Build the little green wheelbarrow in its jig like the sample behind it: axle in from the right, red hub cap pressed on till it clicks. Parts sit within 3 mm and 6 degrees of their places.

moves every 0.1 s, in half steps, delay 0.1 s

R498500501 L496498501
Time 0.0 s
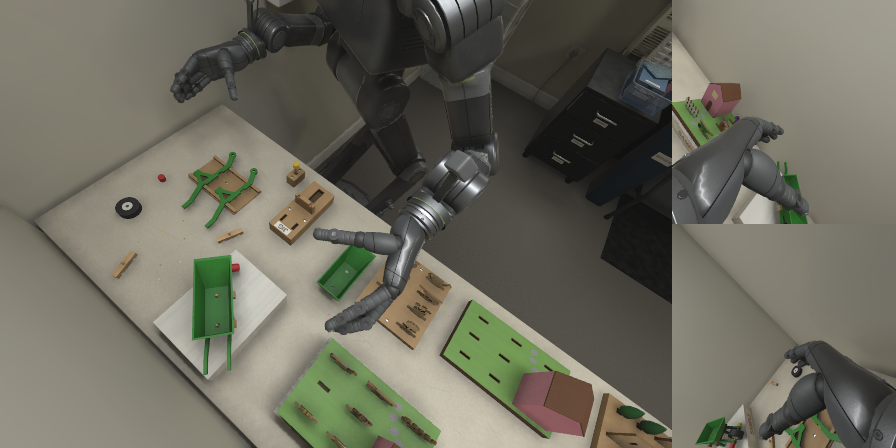C561 R445615381498521402400506503096t515488623i521606624m504606625r487607622l472604602e512630489 L509595278404524486482482597096t515512623i521394624m504394625r487393622l472396602e592621362

Rm500498500
Ri498500500m500481499r500489501l500498501
R496498501i496500500m500456485r500458494l502476507 L498498501
Ri495500500m502446462r502437467l506446496
Rm502461457r503451448l507440468
Ri498500500m502484471l505464455
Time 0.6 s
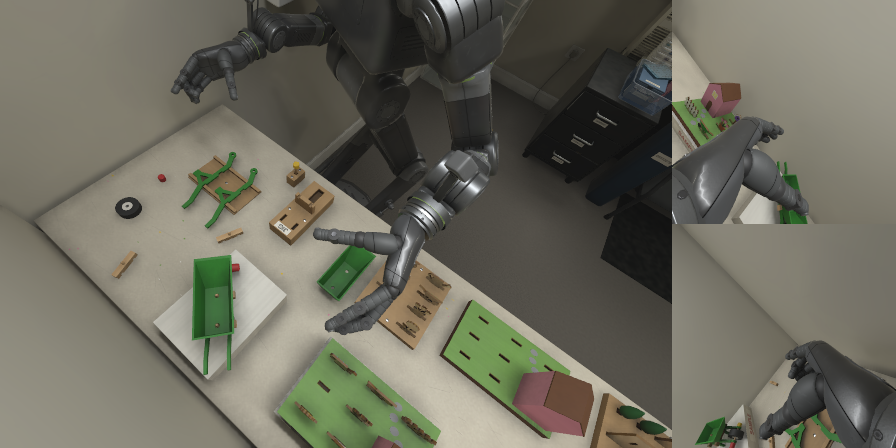C561 R445615381498521402400506503076t515488623i517605624m505552598r489548601l476560605e512630489 L509595278404523486482482597096t515512623i521394624m504394625r487393622l472396602e592621362

Rl501490466
Rm500499494l500501485
Rm500500495r500500498
Rr500501496l500501497 Lm500502500
Rr500501496 Li498500500m500519499r500511501l500502501
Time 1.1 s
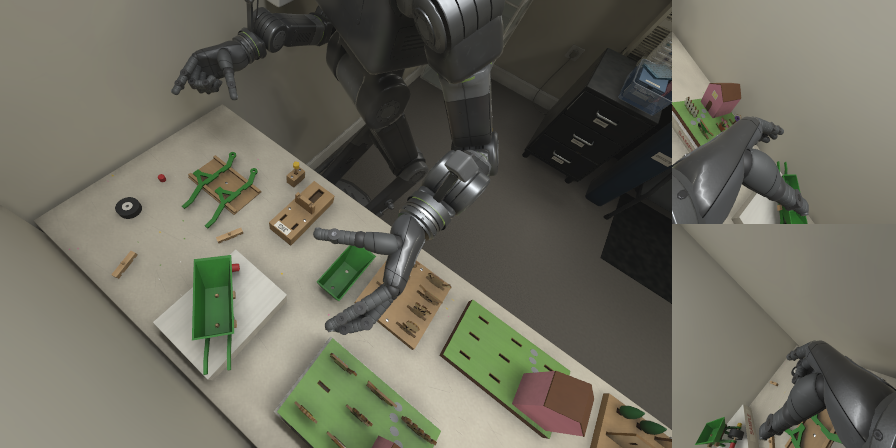C561 R445615381498521402400506503072t515488623i515606624m506544575r490539569l479539560e512630489 L509595278404523486482482597096t515512623i521394624m504394625r487393622l472396602e592621362

Rr500500498 Li496500500m500544485r500542494l502524507
Rr500500499 Li495500500m502554462r502563467l506554496
Lm502539457r503549448l507560468
Li498500500m502516471r502521458l505536455
Ll501510466
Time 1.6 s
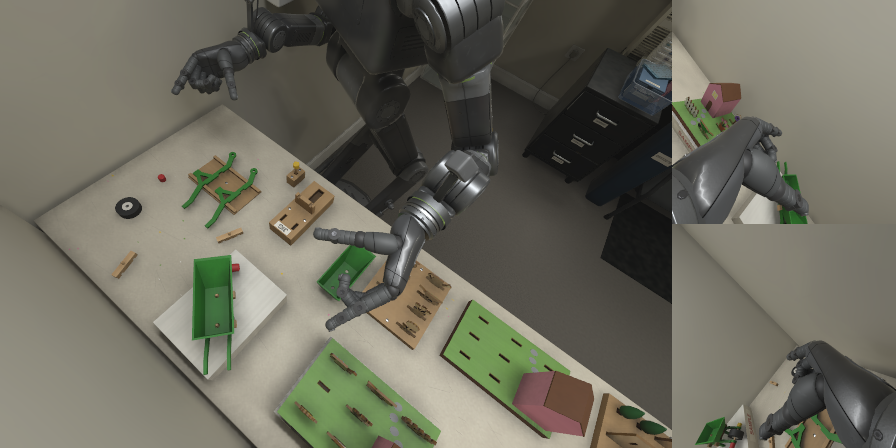C561 R445615381498521402400506503072t515488623i515606624m506544574r490540566l478539559e512630489 L509595278404523486482482597072t515512623i516396624m506455584r490460579l478460585e592621362

Lm500501494l500499485
Lm500500495r500500498
R497494500e524494485 L496494501r500500498l500499497e486504505
R497482500e552480463 L496480501r500500498e466504511
R498468501e567464449 L497466500r500500498e455496514
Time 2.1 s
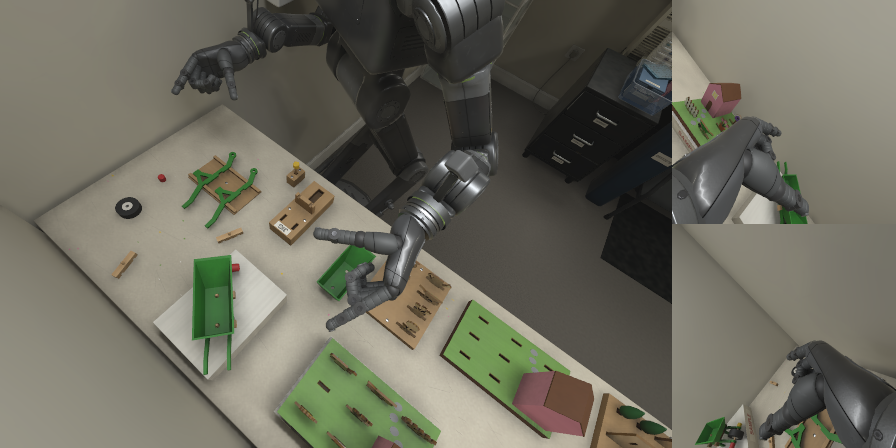C561 R445615381498521402400506503072t515488623i515606624m506544574r490540566l478539559e516629486 L509595278404523486482482597072t515512623i515394624m506456574r490461569l478461560e589622363

R498466501e563458450 L497464500l501500500e457488513
R498476501e552466456 L497476502r500499499e462492513
Re536482468 L497490502r500499499e474502509
R497498502 Le488504504
hold
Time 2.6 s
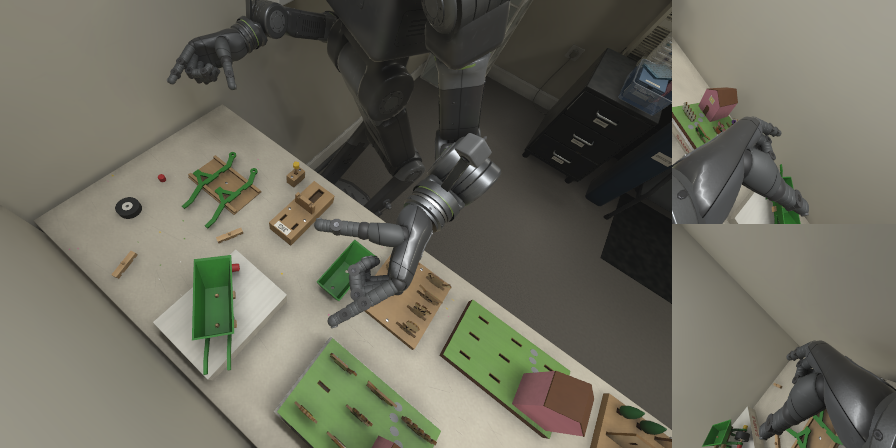C561 R445609381498521402400506503072t515488623i515606624m506544574r490540566l478539559e527622476 L509589278404524486482482597072t515512623i515394624m506456574r490460567l479461560e581621365

hold
hold
hold
B499504504
B496511511
B493521521
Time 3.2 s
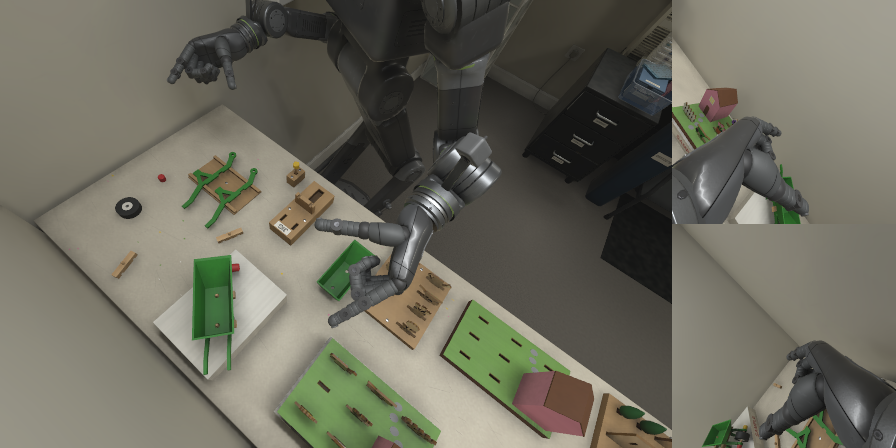C561 R445609380499521402400506502072t515488623i515606624m506544574r490540566l478539559e527622475 L510589278404524485481482597072t515512623i515394624m506456574r490460566l479461560e583621364

B490530530
B487539539
B484546546
B481552553
B479555557
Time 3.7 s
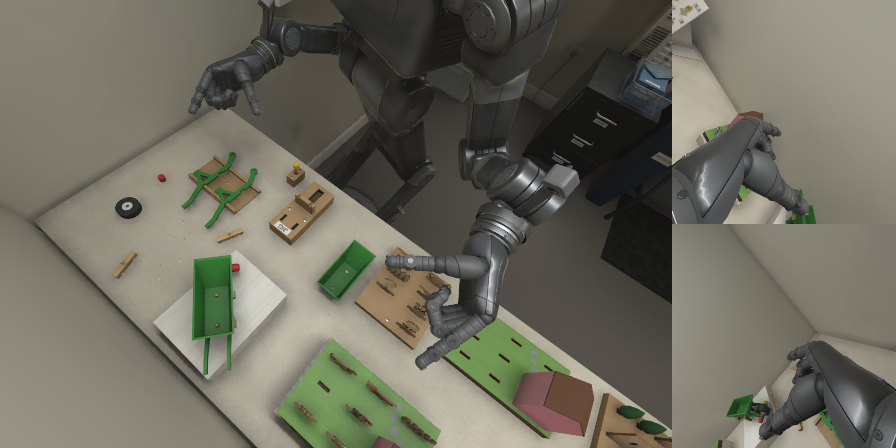C561 R465609357511521403401506490072t515488623i515606624m506544574r490540566l478539559e535622460 L542589263407524473469482593072t515512623i515394624m506456574r490460566l479461560e605621358

B477559562
B476562564
B476563565
B477563564
R497500500 B478561563
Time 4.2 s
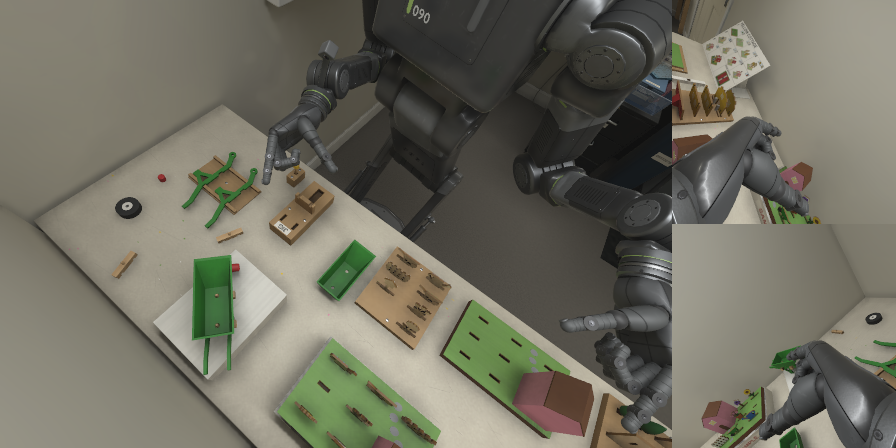C561 R506609323533521408405506468072t515488623i515606624m506544574r490540566l478539559e550622439 L602589249415523453449482584072t515512623i515394624m506456574r490460566l479461560e642621356

B478558560
B480554555
B482548549
B485542543
B488533535
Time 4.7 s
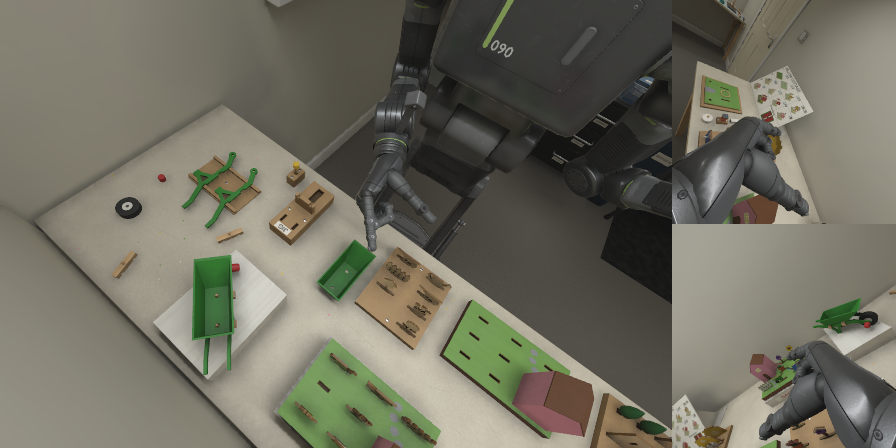C561 R547609302550521416414505450072t515488623i515606624m506544574r490540566l478539559e566622425 L656589248426523437433482572072t515512623i515394624m506456574r490460566l479461560e673621360

B492525526
B495517517
B498508508
hold
hold
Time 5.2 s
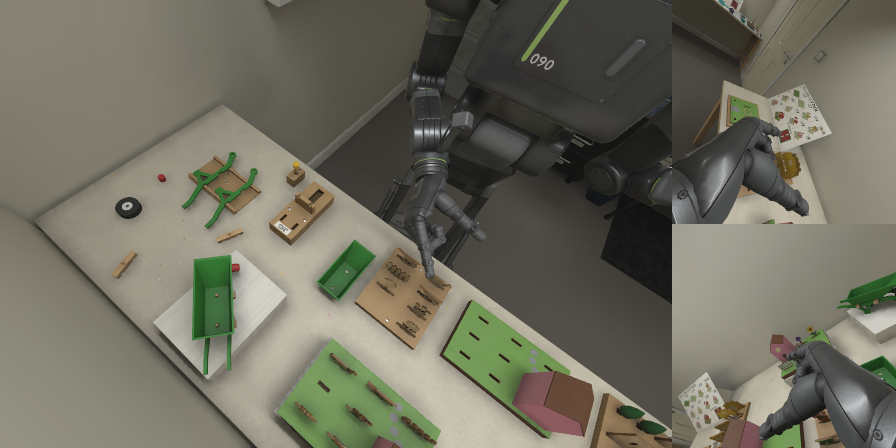C561 R562609296556521420417506444072t515488623i515606624m506544574r490540566l478539559e571623421 L675589250430523432428482567072t515512623i515394624m506456574r490460566l479461560e681621362

hold
hold
hold
R488502501t500505501i500496501 L491498494500502500500t500495501i500504501e509498498
R472506506502502499500e468502511 L476498491502504499500t500490502i500510502e521494494
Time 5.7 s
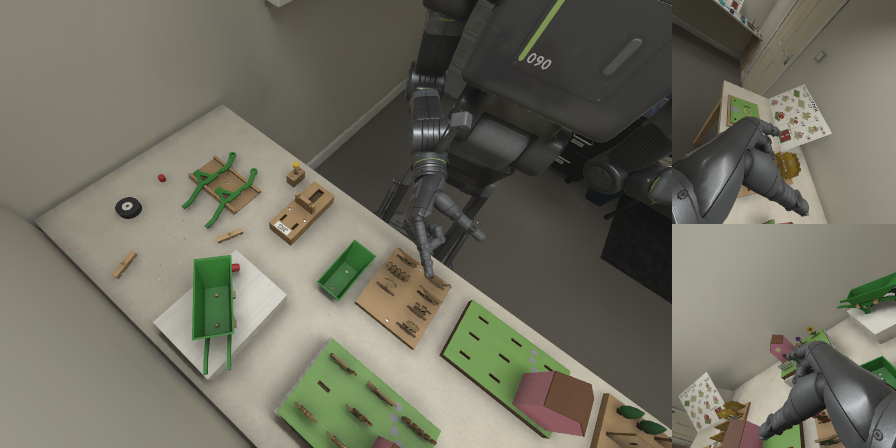C561 R562609296556521420417506444072t515488623i515605624m506544574r490540566l478539559e571623421 L674589250430523432428482567072t515512623i515395624m506456574r490460566l479461560e682621362

R445514514504506499500t500505501i500495501e443502521 L452498486505512496500t500488501i500512501e536488485
R427518520506510501500t500503501i500496501e427498530 L436500485506520495500t500488500i500513500e539488473
R409524526508514501500t500510502i500490502m500500499r500500499l501500499e420492533 L425504487511528494500t500490500i500511500
R396526528510518500500t500502500i500497500m501500500r500501500l501500500e434490532 L419508489512534493500t500489500i500512500
R390528530513520500500t500504501i500495501m500500499e461490525 L417510493512538493500t500488500i500512500
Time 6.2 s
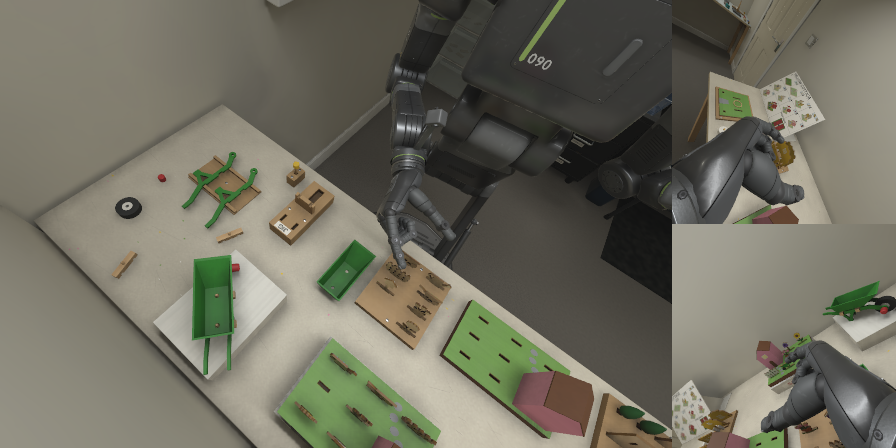C561 R546613301550525417413508451056t515498625i515594626m506544574r490540566l479539559e554622427 L660590248421529445439480577044t515494625i515414625m506456574r490460566l479461560e691618354

R390530530514522499500t500513501i500486501m500500497r500500498l500500498e484494515 L420512498511538494500t500490500i500512500
R393528531516524501500t500499500i499500500m500500501r500499500l500500501e490494510 L421512502511538494500t500491500i500512500
R391528532516526501500t500505500i500495500m500500499r500500499l500500499e488496504 L420514503510540493500t500491500i500505500
R390530530516526501500t500492498i500510498m500500502r500500501l500500501e486498501 L418516504510540493500t500491500i500505500
R390530530516526501500t500499500i500501500e485502494 L418516507508538494500t500494499i500510498m500500499r500500499l500500499
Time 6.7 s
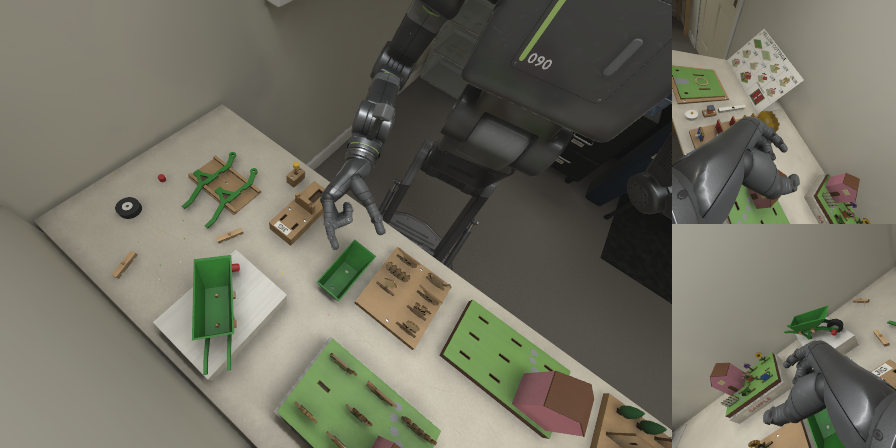C561 R515622309530537412405513472048t515503626i515589627m506544573r490540565l479539559e549620430 L638594249410538481470474592019t515477625i516430626m506457574r490460566l479461560e699614341

R392528529516526501500t500494499i500507499 L417516510506538495500t500499500i500502500m500500501l500501500
R390528530518526501500i500504499 L414520512505540494500t500495499i500504499m500500501l500501500
R392528529518528501500 L412520514504540495500t500499500i500497501l500500501
R392528529518528501500 L411522515504540495500
R393530528517528500500e474506472 L406522518502538496500
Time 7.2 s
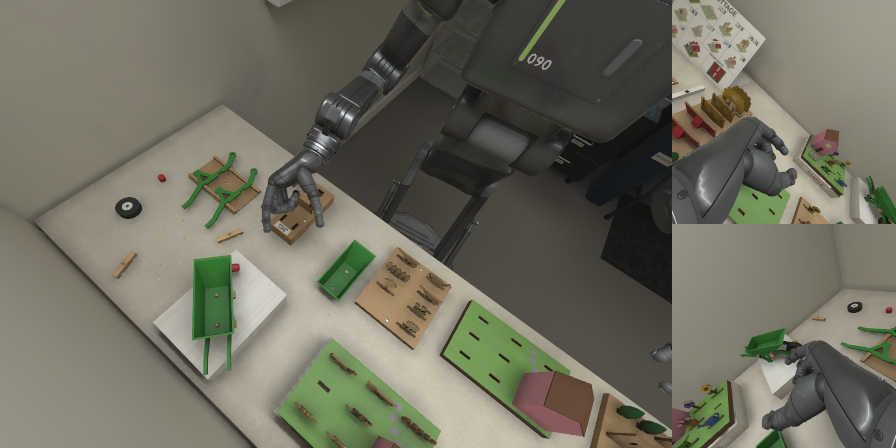C561 R490629316512549413401514494058t515497625i515596625m506544574r490540566l479539559e545622425 L619599253410542510497471596012t515473624i516434625m506457575r490460566l479461560e699612327

R391528528518528501500e465504471 L401524522501540494500
R389530529518528501500 L397526526498538494500
R389528529517528502500 L396528528495538494500
R393530528516526501500 L396530531494534495500
R395528527517526500500 L395530534491532494500e429518463
